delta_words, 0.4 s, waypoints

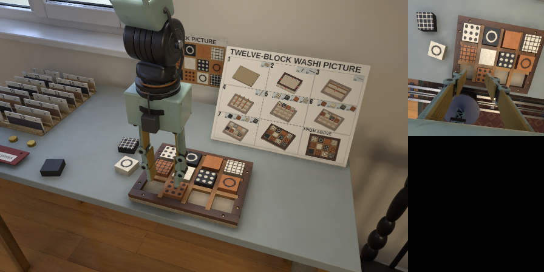R -84 534 547, 0 100 0, 96 0 -27, 58. Camera 614, 2 60 80, 100 -3 0

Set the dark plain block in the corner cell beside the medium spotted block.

R left 162 up 2 away 43 ccw 9 open 9
